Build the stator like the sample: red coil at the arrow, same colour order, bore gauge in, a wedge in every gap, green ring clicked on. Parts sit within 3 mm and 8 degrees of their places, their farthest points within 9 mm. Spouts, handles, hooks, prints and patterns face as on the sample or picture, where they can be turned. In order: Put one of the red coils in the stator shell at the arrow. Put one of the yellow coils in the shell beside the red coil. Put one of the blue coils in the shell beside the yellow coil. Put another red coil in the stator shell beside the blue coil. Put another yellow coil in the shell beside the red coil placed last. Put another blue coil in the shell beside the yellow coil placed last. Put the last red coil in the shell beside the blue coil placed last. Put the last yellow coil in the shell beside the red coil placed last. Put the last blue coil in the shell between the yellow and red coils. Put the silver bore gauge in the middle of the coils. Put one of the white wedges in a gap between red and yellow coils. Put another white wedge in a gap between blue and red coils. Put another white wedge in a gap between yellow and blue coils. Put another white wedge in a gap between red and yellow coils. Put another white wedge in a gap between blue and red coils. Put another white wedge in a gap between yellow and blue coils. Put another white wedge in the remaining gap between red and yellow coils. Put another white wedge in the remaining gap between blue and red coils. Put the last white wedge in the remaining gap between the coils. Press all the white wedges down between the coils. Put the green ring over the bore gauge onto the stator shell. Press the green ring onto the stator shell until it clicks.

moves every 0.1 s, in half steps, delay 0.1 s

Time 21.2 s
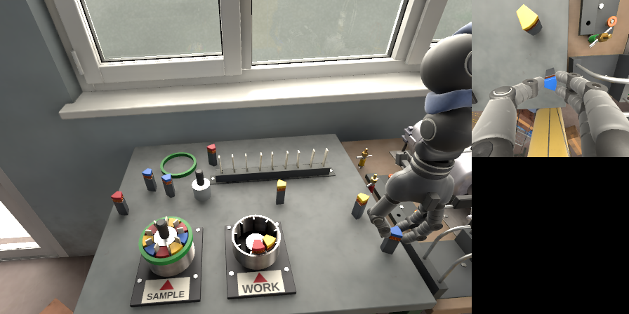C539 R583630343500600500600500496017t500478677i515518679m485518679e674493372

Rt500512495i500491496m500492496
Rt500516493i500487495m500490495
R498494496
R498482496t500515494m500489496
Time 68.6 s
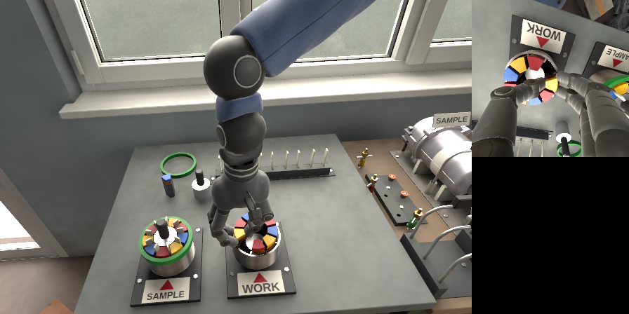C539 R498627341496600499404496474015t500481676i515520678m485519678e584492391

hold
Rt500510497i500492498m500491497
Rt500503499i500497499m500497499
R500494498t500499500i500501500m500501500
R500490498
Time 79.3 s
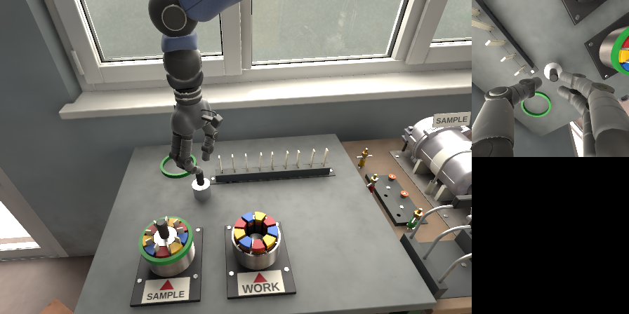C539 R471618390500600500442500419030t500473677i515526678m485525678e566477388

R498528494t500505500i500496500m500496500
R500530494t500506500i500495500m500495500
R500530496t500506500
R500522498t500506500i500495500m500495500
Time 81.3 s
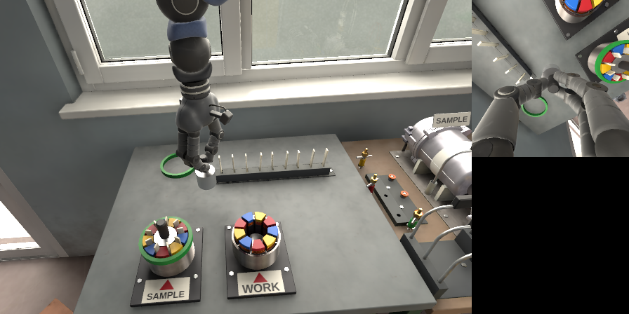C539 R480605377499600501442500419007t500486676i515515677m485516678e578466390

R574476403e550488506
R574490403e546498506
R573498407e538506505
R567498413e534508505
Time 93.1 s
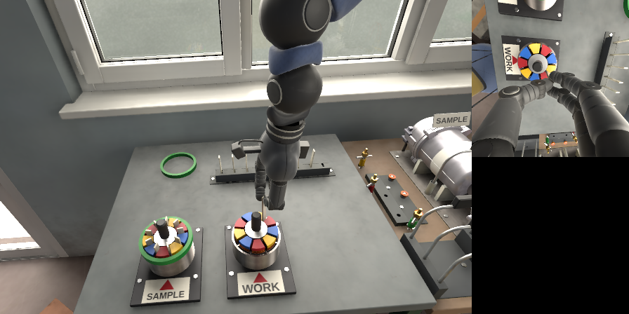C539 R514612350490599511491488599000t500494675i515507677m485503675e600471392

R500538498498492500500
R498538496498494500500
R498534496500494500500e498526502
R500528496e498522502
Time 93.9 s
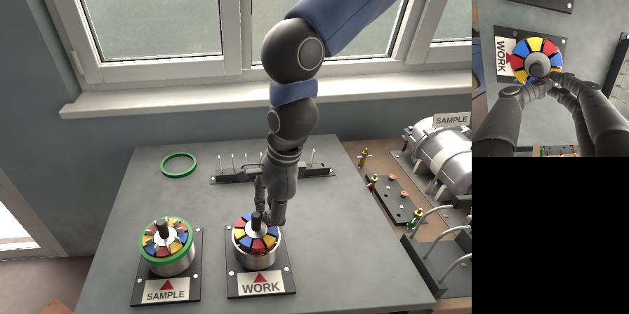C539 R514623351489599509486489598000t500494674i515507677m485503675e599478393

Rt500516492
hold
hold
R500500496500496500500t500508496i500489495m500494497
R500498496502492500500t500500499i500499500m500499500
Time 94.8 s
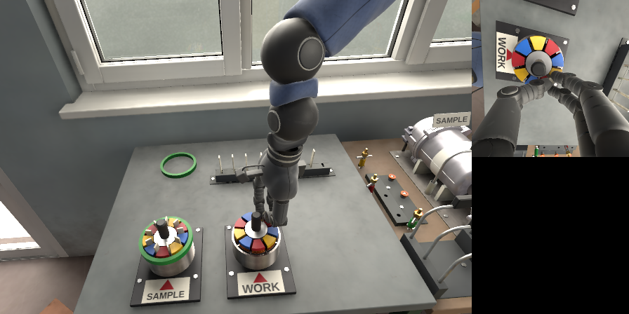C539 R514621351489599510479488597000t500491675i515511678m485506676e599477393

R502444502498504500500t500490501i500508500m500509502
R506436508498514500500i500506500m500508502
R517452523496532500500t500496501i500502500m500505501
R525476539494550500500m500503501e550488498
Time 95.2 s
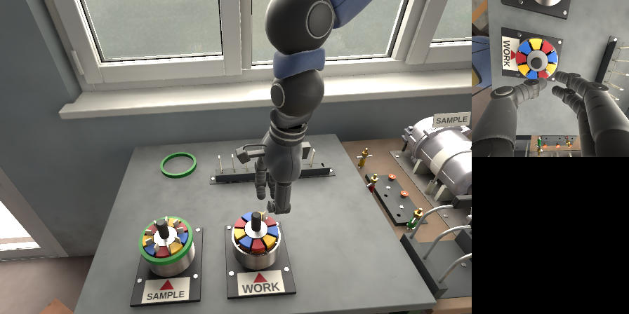C539 R516610353490599509491490599012t500481676i515518678m485515677e605470392

R534492551492566500500e558500498
R538498559492576502500e566504496
R540500561492580502500m500501500
R540496563492580500500
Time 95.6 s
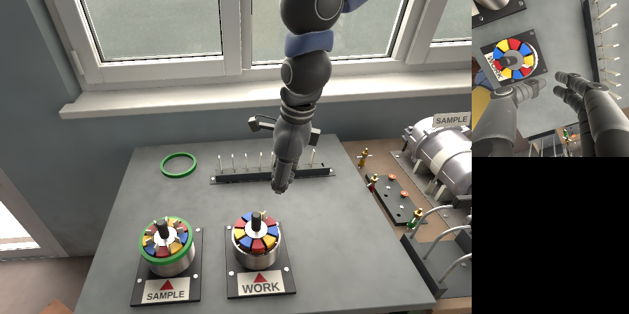C539 R524610366493599507544497590014t500481676i515518678m485517678e618470391

R540496563494580498500
R540498561494580498500
R540498561496580498500e546510492
R540496563496580498500e542506492
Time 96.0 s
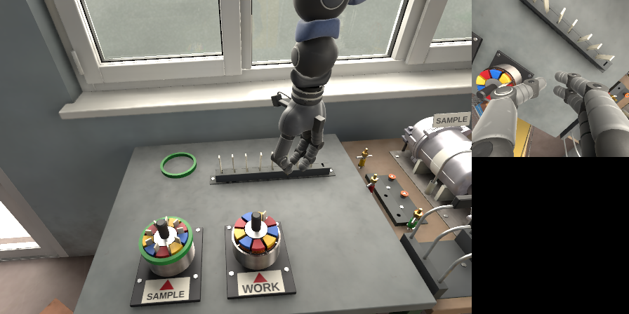C539 R533610380497600505588500548014t500481676i515518678m485517678e630472390

R540496563498580498500e540508493
R540498561498580498500e534508493
R540498561498580496500e530514493
R540494563500580496500e530516493
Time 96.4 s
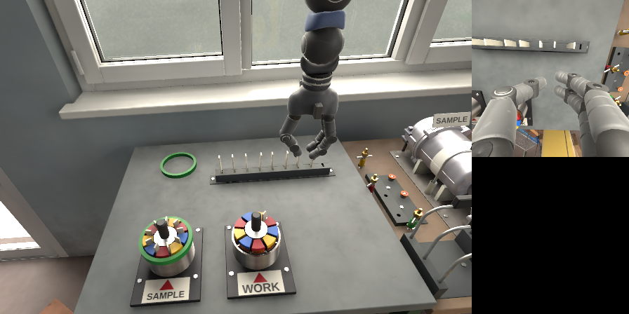C539 R542610395501600502599499490014t500481676i515518678m485517678e638473388

R540496559502576496500e526514493
R536498555502570496500e516510497
R528504541500556496500e508512498
R517510527502538498500
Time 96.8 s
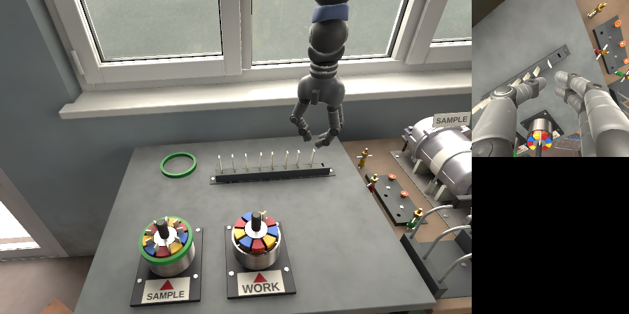C539 R550610407504600500581497441014t500481676i515517678m485517678e642475387

R508522512502518498500
R502522504
R500518496
R500504496500500500500
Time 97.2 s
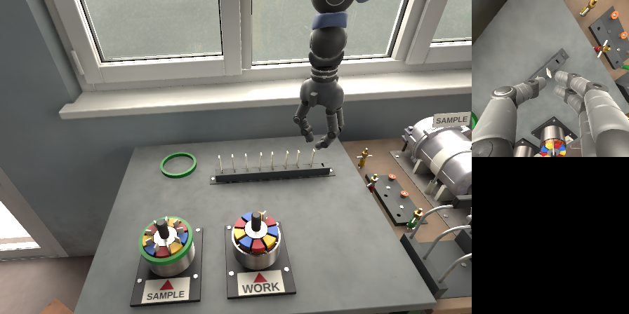C539 R552615409505600500576496435014t500481676i515517678m485517678e641479387

hold
hold
hold
hold
R496506496e490500504
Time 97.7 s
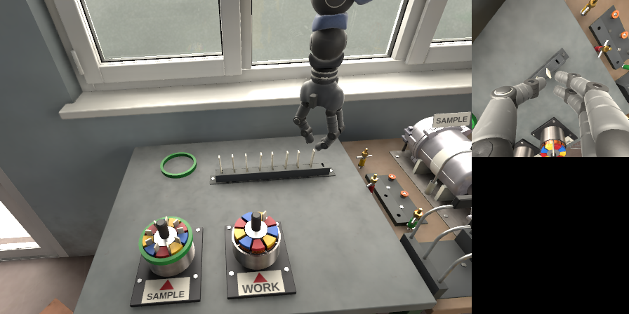C539 R552615409505600500576496435014t500481676i515517678m485517678e641479387

R494514494
R494520494502502500500
R496526494t500504500i500496500m500496500
R498524496t500505500i500495500
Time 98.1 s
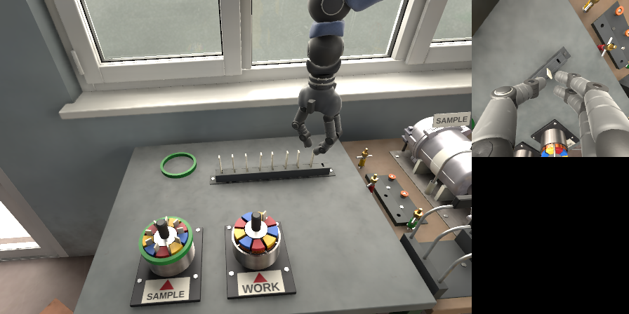C539 R550620408505600500575497434013t500482676i515517678m485517678e639480388

R500522496i500495500m500495500
R498518496t500505500i500495500m500495500
R498514496t500505500i500495500m500495500
Rt500505500i500495500m500495500
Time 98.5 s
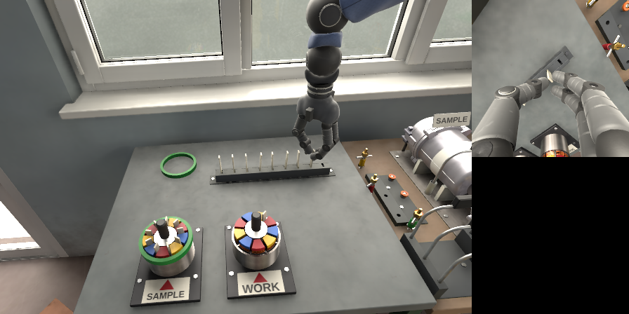C539 R550625408505600500575497434000t500488676i515511678m485511678e638483388

Rt500501500i500499500m500499500
R500496498t500508496i500493497m500493497
Rt500517491i500486493m500488494
R500494498t500522488i500482491m500483492
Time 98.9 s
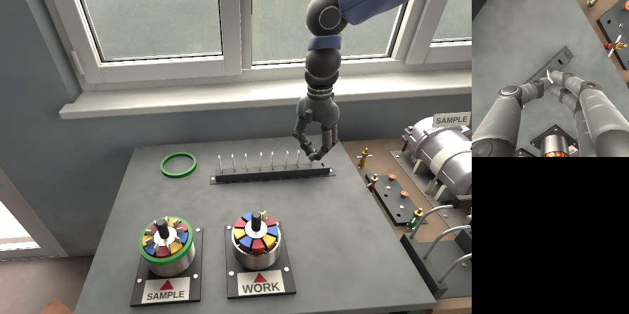C539 R550625408505600501575497434000t500492675i515508678m485505676e638483388

R500480498t500519490
R498462496i500482492
R496432492500496500500
R491406484500490498500e510452496
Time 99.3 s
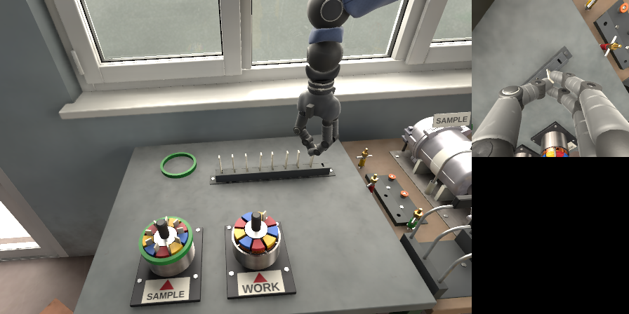C539 R550617408505600501576497435000t500494674i515508677m485503675e640479388

R481394463500474498500e500444498
R468400439500456498500i500482491e492448498
R453422418500438496500e468452505
R446458400500426494500e442470510
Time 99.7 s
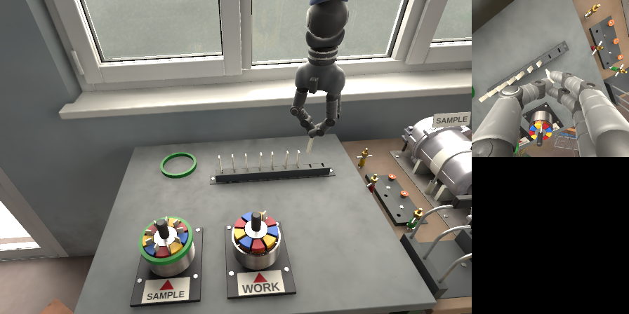C539 R544598396505600503592497462000t500494674i515507677m485503675e638468387

R440478394500422494500
R440494392500420494500
R442498392500420492500
R442498392500420492500e400488512
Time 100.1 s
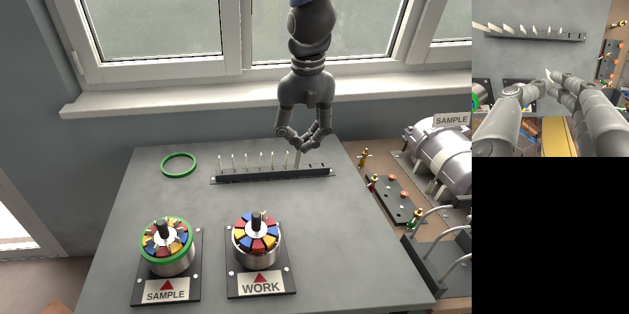C539 R531595374507599508598492520000t500494674i515507677m485503675e620464390

R442498392498420492500e390486506
R442496394498422492500
R446498404498430490500
R457500420500440492500
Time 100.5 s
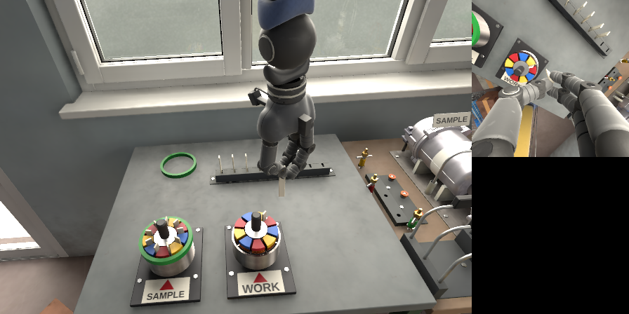C539 R520595353507599511574487566000t500494675i515507677m485503675e600461391

R470512443500458494500
R483526467498476496500
R493536484
R500534494e496526502
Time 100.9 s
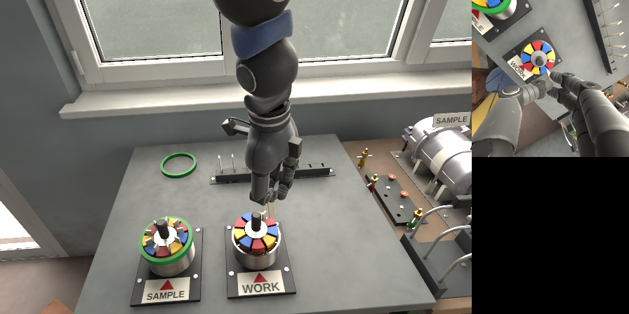C539 R515601343509599513552485584000t500494675i515507677m485503675e582465390

R500518498500500502500
hold
hold
R500498496
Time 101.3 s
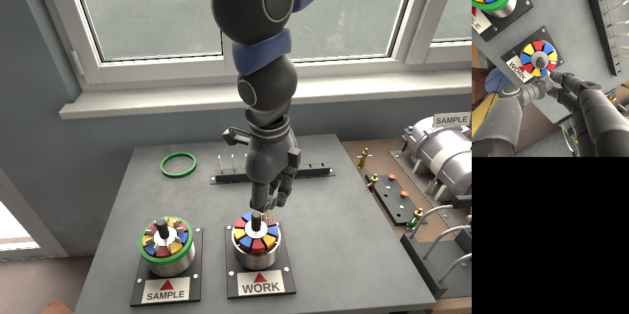C539 R514603343508599513552485584000t500494674i515507677m485503675e582466390

hold
hold
hold
R500498496
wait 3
R498500498504506500500t500517491i500481490
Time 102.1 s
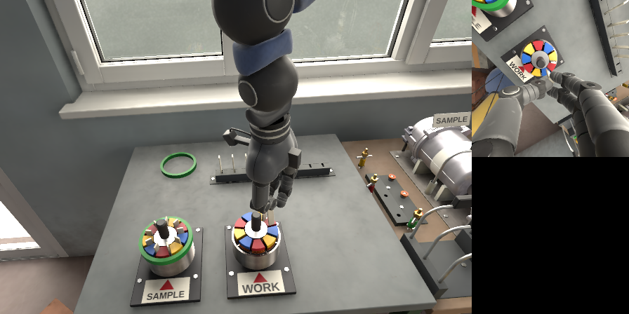C539 R515603343508599513552485584000t500494674i515507677m485503675e582466390

R498504498508510500500
R498504496506508500500
R498504496504506500500
R500508498502502502500
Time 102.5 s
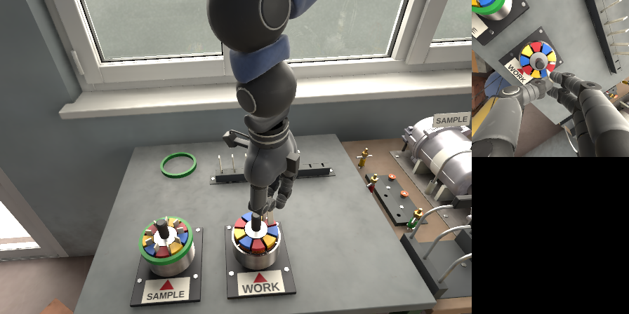C539 R514605343508598516557482580000t500494675i515507677m485503675e578467390

R504512500500500504500
R510514500498500510500
R512514500497500516500
R510508500
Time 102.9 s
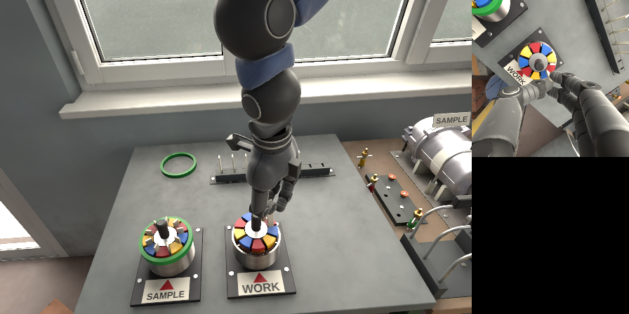C539 R515608343503599515558486580000t500494675i515507677m485503675e587471391

hold
hold
R496500496500500500500
R498502498
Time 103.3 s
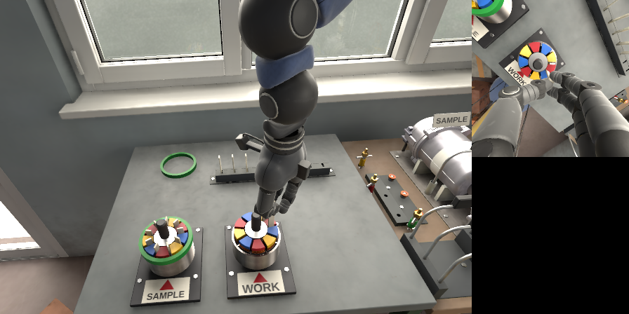C539 R516608344500599515559488580000t500494674i515507677m485503675e589472392

R502516498500496502500
R504530498498492502500
R504538500498490500500
R500540498500490500500
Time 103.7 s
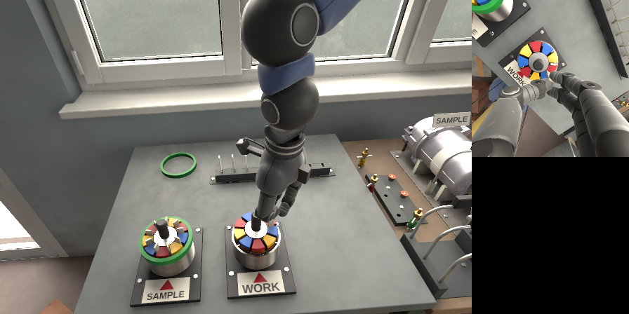C539 R517612344499599514556489582000t500494674i515507677m485503675e591476392

R498538498500492500500e500528502
R498534498e502524502
R500530496500498500500e504524504
R502524498
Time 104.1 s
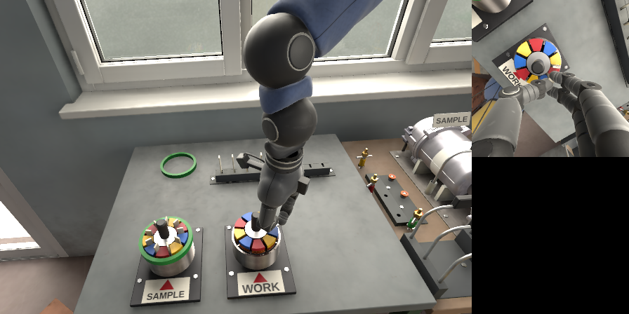C539 R517620344498599513552489585000t500494674i515507677m485503675e590481392

R500516498
R500508498
R498504496
hold
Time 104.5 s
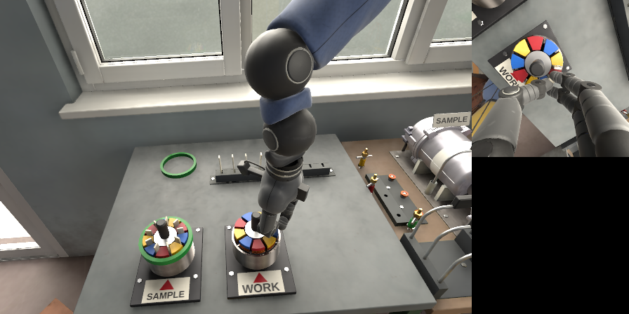C539 R517623344498599514552489585000t500494674i515507677m485503675e590482392

hold
hold
R500500496500496500500t500508496i500490495m500494497
R500498496500492500500t500500501i500499500m500499500
R500498496500490498500t500499500i500501500m500501500
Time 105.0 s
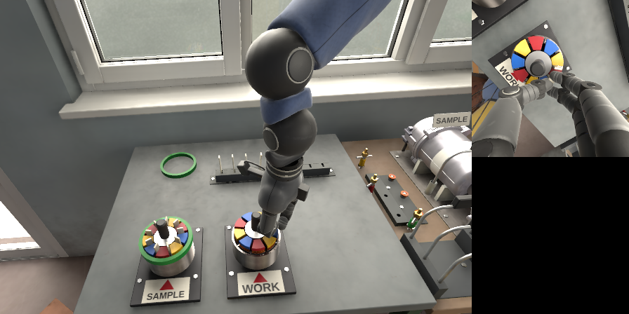C539 R517623344497599514549489586000t500493675i515508677m485504676e590482392

R500496496500490498500t500497500i500502500m500503500
R498484496t500496499i500503499m500504499
R498468496t500492500i500507499m500509500
R498444498502498500500t500492501i500508500m500509502
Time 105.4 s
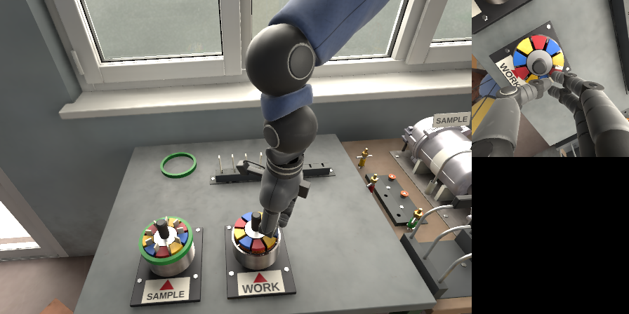C539 R517620344498599513545489589000t500489674i515512677m485508675e591480392

R500428500502500500500i500506501m500508502
R504438510498512500500t500496502i500502501m500505502e528456499
R509460526498524502500t500498501m500503501e542470500
R518480549496540502500m500502501e562486502
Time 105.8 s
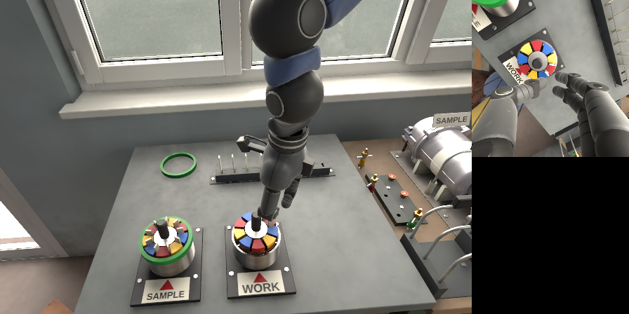C539 R518608347498599513553490584012t500482676i515517678m485516678e596471392

R525492569494556504500
R531498581494568504500
R533498585496574504500m500501500
R533498587496574504500t500499500
